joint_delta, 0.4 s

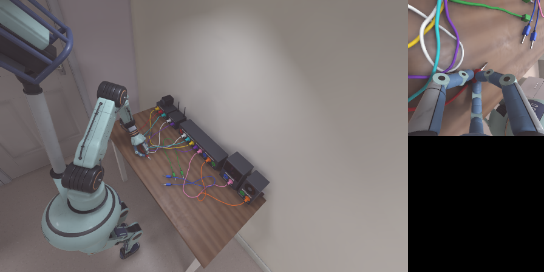R joints -41 42 112 132 -54 43, 343 155 821, 11 -60 -79, -79 -54 29, 8, tips 0 -13 145, 7 4 142, -12 9 145. Torso joints 269. Base. Camera -31 -554 1889, 56 41 -72, 72 -67 18

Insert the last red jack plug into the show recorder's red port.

R469433533462464450492t500508495i502501502m510488492 B500500500
